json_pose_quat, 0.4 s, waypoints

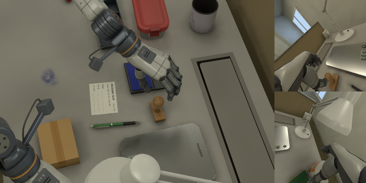R 509 9 236, 0 0 -100, 100 0 0, 96, tips 15 -12 123, 21 106 124, 4 106 125, -13 107 122, -28 104 102. L 488 399 116, 27 2 -96, -96 -10 -27, 52, tips 15 -13 124, 21 -80 125, 4 -80 125, -12 -81 122, -27 -83 109. Camera 783 -170 1103, -29 46 -84, 84 55 1
{"right": {"position": [0.509, 0.009, 0.236], "rotation": [0.000, -0.707, -0.707, 0.000], "gripper": 0.096, "thumb": [0.015, -0.012, 0.123], "index": [0.021, 0.106, 0.124], "middle": [0.004, 0.106, 0.125], "ring": [-0.013, 0.107, 0.122], "little": [-0.028, 0.104, 0.102]}, "left": {"position": [0.488, 0.399, 0.116], "rotation": [0.098, -0.734, 0.665, -0.091], "gripper": 0.052, "thumb": [0.015, -0.013, 0.124], "index": [0.021, -0.080, 0.125], "middle": [0.004, -0.080, 0.125], "ring": [-0.012, -0.081, 0.122], "little": [-0.027, -0.083, 0.109]}}

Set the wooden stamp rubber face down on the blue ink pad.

{"left": {"position": [0.484, 0.400, 0.069], "index": [0.021, -0.081, 0.125]}}
